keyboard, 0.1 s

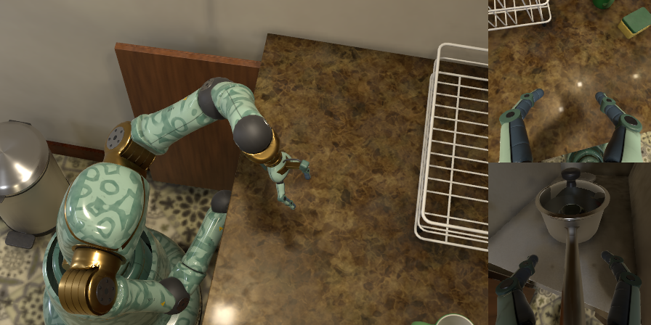R 86 1691 694, 83 53 15, 18 0 -98, 69, tips 0 -40 96, 0 40 97. L 94 1253 550, 51 82 -26, -44 -1 -90, 56, tips 0 34 96, 0 -33 97. Camera 2308, -1 90 44, 100 1 0

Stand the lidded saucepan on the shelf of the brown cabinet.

R> a20 r6 s3 q1 l1
